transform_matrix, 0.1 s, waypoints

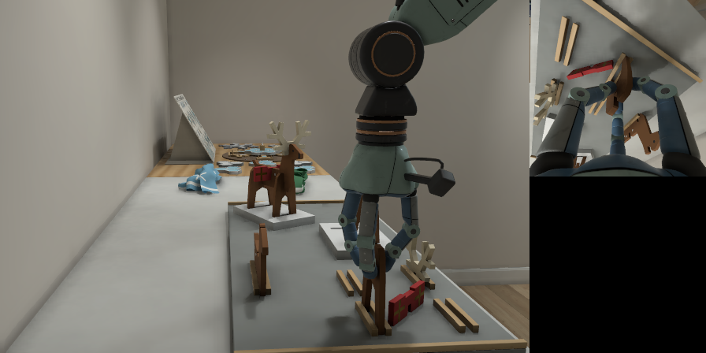R 443 -8 101, 0 0 -100, 100 3 0, 23, tips 0 -11 147, 21 12 147, -21 12 147. Camera 612 585 322, -5 -98 -19, -100 5 0
matrix: -0.028 1.000 -0.003 0.443 1.000 0.028 -0.003 -0.008 -0.003 -0.003 -1.000 0.101; gripper: 0.023; thumb: 0.000 -0.011 0.147; index: 0.021 0.012 0.147; middle: -0.021 0.012 0.147

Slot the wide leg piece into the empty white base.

matrix: -0.033 0.999 -0.002 0.443 0.999 0.033 -0.003 -0.008 -0.003 -0.003 -1.000 0.103; gripper: 0.020; thumb: 0.000 -0.008 0.146; middle: -0.019 0.011 0.146
